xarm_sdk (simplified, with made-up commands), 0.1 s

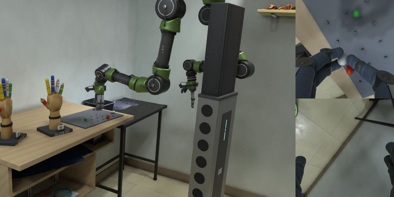R 208 -270 134, 33 -37 -87, 76 -44 48, 126, tips 0 -75 146, 12 74 147, -12 74 147. L 521 254 91, 0 1 -100, 90 -44 0, 5, tips 0 11 145, 12 -11 146, -12 -11 147. Base. Camera -730 1457 552, 58 -79 -22, -79 -60 7
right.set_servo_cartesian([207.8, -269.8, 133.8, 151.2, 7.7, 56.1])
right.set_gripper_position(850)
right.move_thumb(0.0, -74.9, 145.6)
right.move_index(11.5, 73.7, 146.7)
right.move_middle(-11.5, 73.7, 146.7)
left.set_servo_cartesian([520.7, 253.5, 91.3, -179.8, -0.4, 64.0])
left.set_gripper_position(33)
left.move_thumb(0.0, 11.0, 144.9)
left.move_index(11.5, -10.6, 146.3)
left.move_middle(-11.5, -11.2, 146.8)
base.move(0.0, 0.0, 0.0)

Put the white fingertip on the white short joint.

right.set_servo_cartesian([208.0, -269.6, 133.8, 151.3, 7.7, 56.1])
right.move_index(11.5, 73.6, 146.8)
right.move_middle(-11.5, 73.6, 146.8)
left.set_servo_cartesian([525.9, 299.6, 151.8, -178.6, -2.0, 70.4])
left.set_gripper_position(0)
left.move_thumb(0.0, 3.0, 140.9)
left.move_index(11.5, -3.6, 143.3)
left.move_middle(-11.5, -3.3, 142.7)
base.move(-0.1, 0.0, 0.0)
